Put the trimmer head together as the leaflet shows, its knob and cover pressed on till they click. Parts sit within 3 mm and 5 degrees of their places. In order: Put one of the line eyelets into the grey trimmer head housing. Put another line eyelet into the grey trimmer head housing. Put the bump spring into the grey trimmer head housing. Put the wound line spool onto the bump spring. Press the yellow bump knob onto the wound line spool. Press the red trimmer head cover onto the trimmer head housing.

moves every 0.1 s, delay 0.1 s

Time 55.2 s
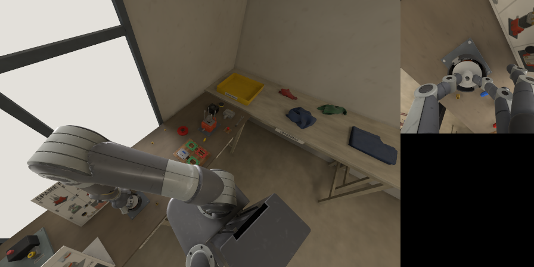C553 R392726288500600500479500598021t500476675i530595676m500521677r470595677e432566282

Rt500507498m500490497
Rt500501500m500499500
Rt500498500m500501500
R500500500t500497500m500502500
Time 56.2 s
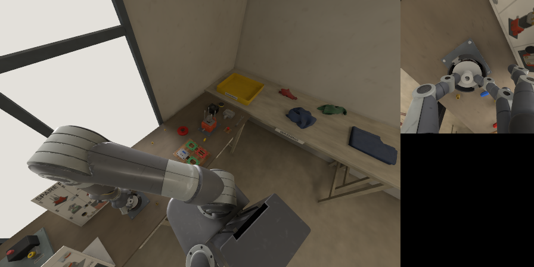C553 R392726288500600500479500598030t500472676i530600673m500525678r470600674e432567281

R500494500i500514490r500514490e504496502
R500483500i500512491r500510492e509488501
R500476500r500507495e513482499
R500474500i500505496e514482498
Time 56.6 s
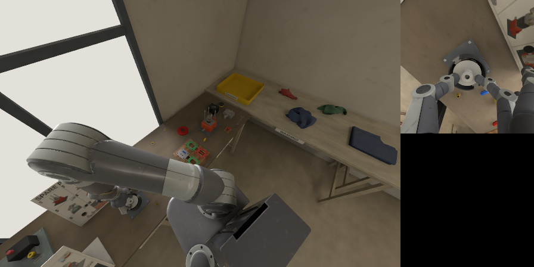C553 R392722288500600500479500598033t500471676i530620661m500527678r470620661e435564282

R501481500e511487499
R500491500e505494500
Rr500501499e501499500
hold
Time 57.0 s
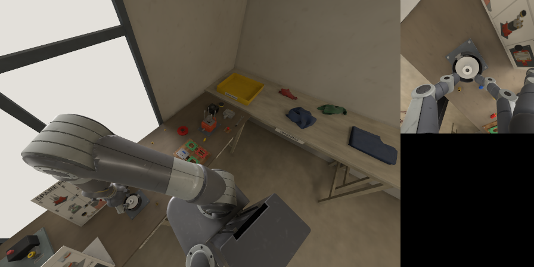C553 R392714288500600500479500598033t500471676i530625657m500527678r470623658e439558281

hold
R502491504t500491500m500509500
R506483509t500490500m500510500
R513481519501499500500t500491500
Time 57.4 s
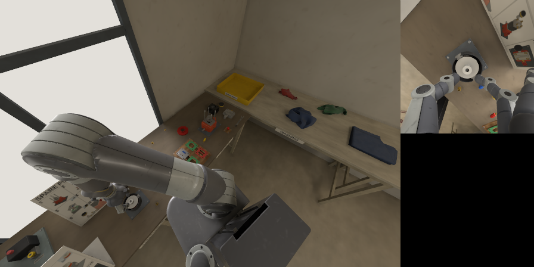C553 R393713288500600500479500598036t500469676i530625657m500529678r470623658e440557282

R520485529501497500500r500502498
R526493540501496500500
R532502548501495500500
R534512550502493500500
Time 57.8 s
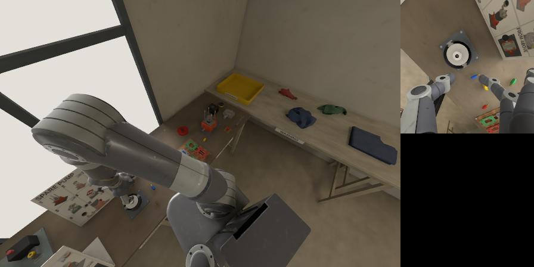C553 R399707298499600501476499597053t500461676i530625657m500537678r470623658e447551288

R533520548502493500500
R530525544502494500500
R527527540502495501500
R521528530
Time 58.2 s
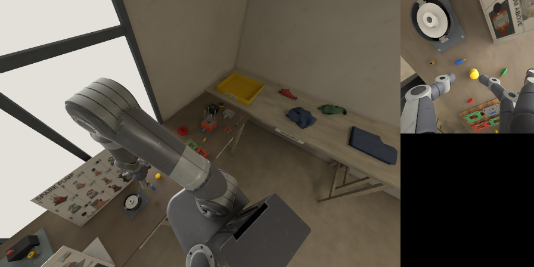C553 R415715321499600504466496594053t500461676i530625657m500537678r470623659e448554303

R514527520501499500500
R507523511501499500500
R503517505
R502508501
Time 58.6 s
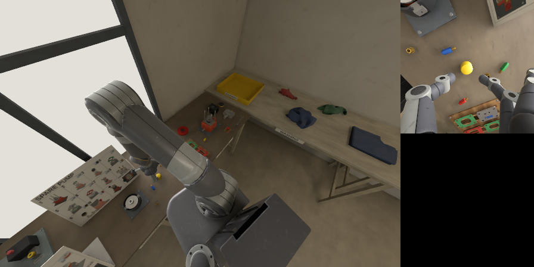C553 R422726331498600505462495593053t500461676i530625657m500537678r470623659e445562313

R501502500
hold
hold
R500510501
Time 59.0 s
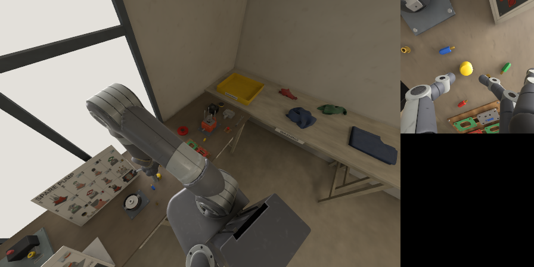C553 R422729332498600505463495593053t500461676i530625657m500537678r470623659e444564314

R500520501
R500526501
R500525500
R501520500
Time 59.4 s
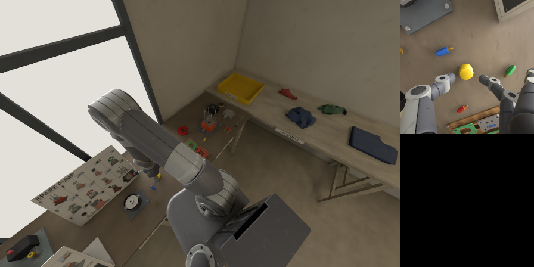C553 R422736332498600505463495593053t500461676i530625657m500537678r470623659e440570316

R501514500
R501507500
hold
hold
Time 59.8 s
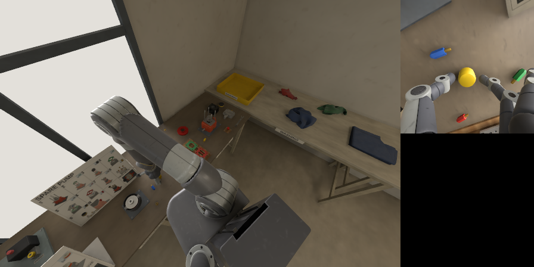C553 R422743332498600505463495593053t500461676i530625657m500537678r470623659e437576317

hold
hold
Rt500505500m500495500r500502498
R500500500
Rt500505500m500495500
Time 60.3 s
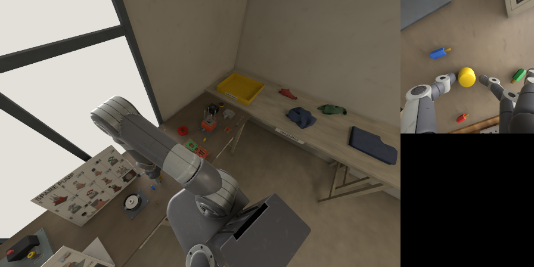C553 R422742332498600505463494593049t500462676i530625657m500535678r470622659e437576317

Rt500505500m500495500
Rt500505500m500495500
Rt500505500m500495500
Rt500505500m500495500
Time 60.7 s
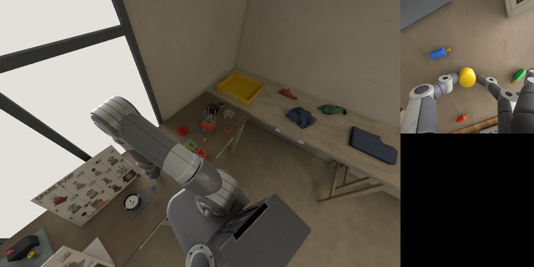C553 R422743332498600505463494593039t500467676i530625657m500530678r470622660e437576317

Rt500504499i500499501m500493498r500502498
Rt500513496i500496504m500480493r500499501
Rt500521492i500493506m500467486r500496504
Rt500523491i500491507m500465485r500493506
Rt500524492i500491507m500465485r500492506
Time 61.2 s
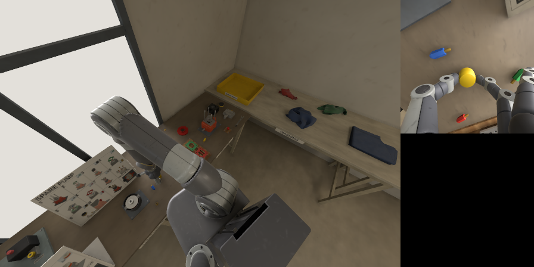C553 R422743332498600505463494593033t500470675i530618662m500527677r470618662e437576317

Rt500523492i500494505r500492506
Ri500497502m500464485r500493505
Rr500494504
R499495499i500498501
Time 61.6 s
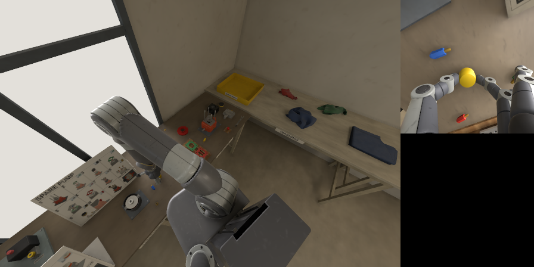C553 R422743332498600505463495593033t500471675i530609670m500527678r470609669e437576317

R498486498i500497502r500497502
R495478493i500496502r500497502
R492473486
R486470478i500497501r500499500
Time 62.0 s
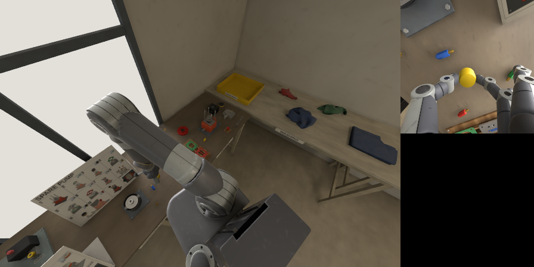C553 R420736330498600505463494593033t500471675i530605672m500527678r470605672e438571315

R480468471i500496502
R477467465i500495503r500499500
R475466461i500495503m500464484r500496502
R474470459e507482465
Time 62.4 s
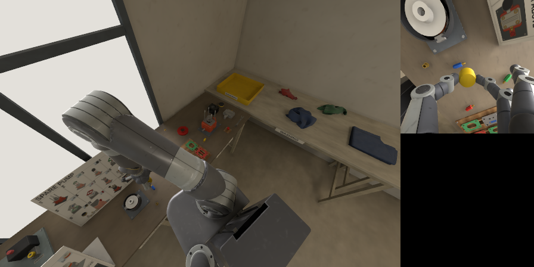C553 R412721316498600505463494593033t500471675i530600674m500527678r470604672e441560301

R472477457i500499500r500495502
R471486457
R473495459i500499500r500496502
R477503466i500498501r500496502
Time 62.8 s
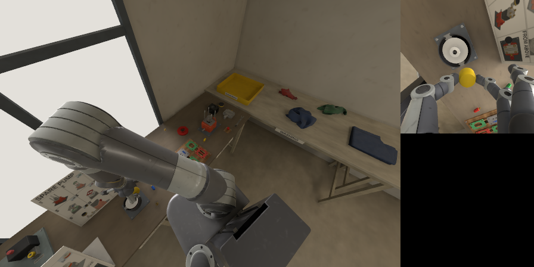C553 R399713298498600505463494593033t500471675i530598675m500527678r470598675e443554285

R483510475
R488513484i500497501
R494513492
R498510497
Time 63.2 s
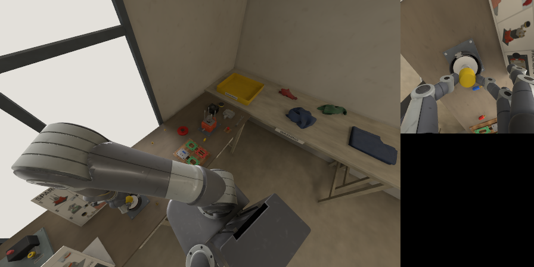C553 R392717288498600505463494593033t500471675i530595676m500527678r470595676e438559277

hold
hold
hold
hold
R501501500
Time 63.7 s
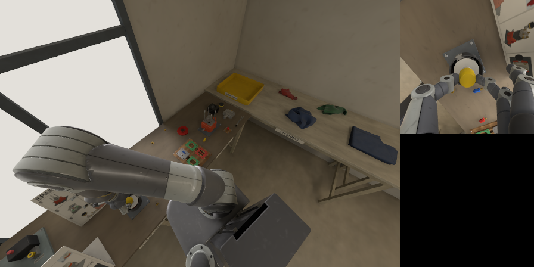C553 R392719287498600505463494593033t500471675i530594676m500527678r470595676e436561277

R501503500
R501505500
R500505501
R500505501
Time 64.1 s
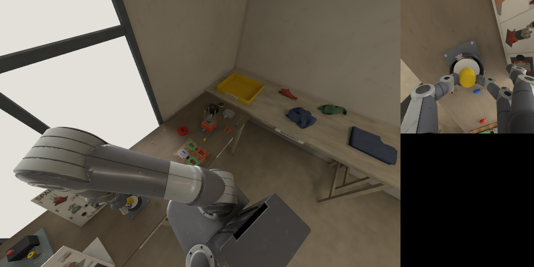C553 R392720287498600505463495593033t500471675i530594676m500527678r470595677e436562277

R501505500
R501505500
R500505500
R500505500
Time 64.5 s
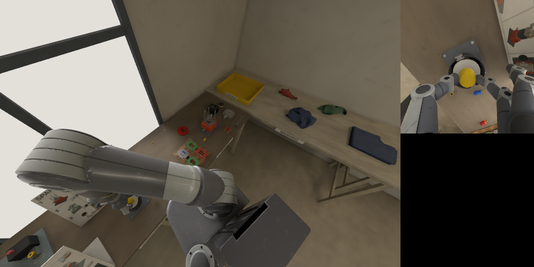C553 R392723288498600505463495593033t500471675i530594676m500527678r470595676e434563277

R500505500
R500504500
hold
hold
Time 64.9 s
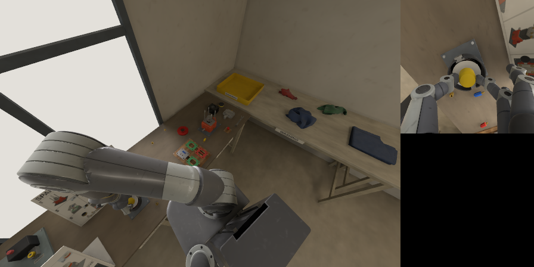C553 R392725288498600505463495593033t500471675i530594676m500527678r470595677e433565277

hold
R501502500t500530487i500501500m500454476
R501504500t500532486m500452474
R500505500
R500507500i500499500m500451474
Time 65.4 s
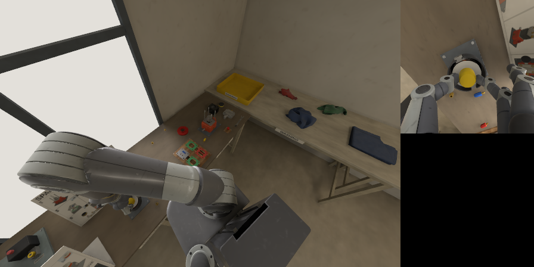C553 R392725288498600505463494593032t500471675i530595676m500527677r470595677e433566277

R500509500
R500511500
R501512500
R501514500
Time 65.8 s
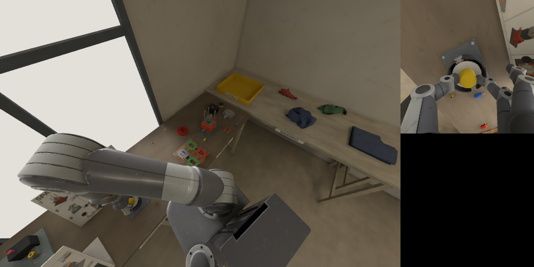C553 R391726288497600505463494593032t500472674i530594676m500527677r470595677e432566277

hold
hold
R501509501t500524491m500462484
R501505501t500508498m500486497
R501502500t500499500m500500501
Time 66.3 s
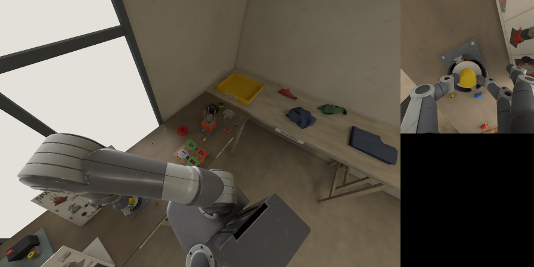C553 R392726288497600505463494593033t500472674i530594676m500527677r470595677e432566277

R501500500t500498500m500501500
R501500500t500498500m500502500
Rt500497500m500502500
Rm500502500
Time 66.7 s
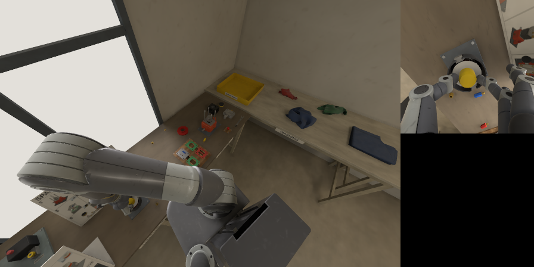C553 R392725287498600505463494593038t500469675i530594676m500530677r470595677e433566277

R500498500
R500488500i500506497r500505497
R500477501t500498500i500516491m500502500r500517491
R500472500t500498501i500517491r500517491
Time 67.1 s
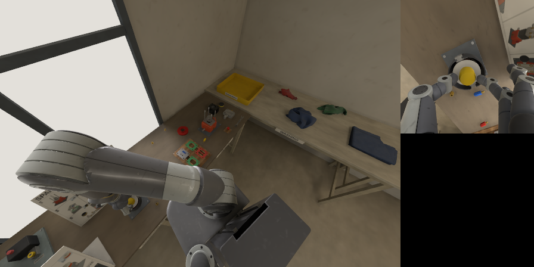C553 R393722287498600505463494593042t500467675i530597675m500532677r470597675e434564277

R500475500t500498501i500516490r500516490
R500485500t500498501i500513491r500512491
Ri500512491r500511491
Ri500509493r500508493
